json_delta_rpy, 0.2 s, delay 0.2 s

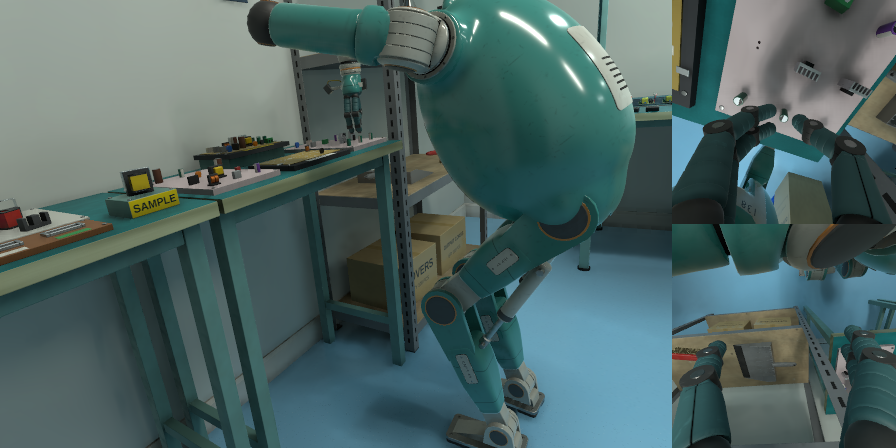R 220 -283 1035, 1 -1 -100, 0 100 -1, 126, tips 0 -75 146, 12 74 147, -12 74 147. L 410 -8 857, 0 -1 -100, 39 -92 1, 17, tips 0 18 146, 12 -16 147, -12 -16 146. Base. Camera -320 1001 949, 62 -73 -29, -78 -61 -12

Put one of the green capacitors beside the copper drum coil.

{"left": {"grip": 0.14}}
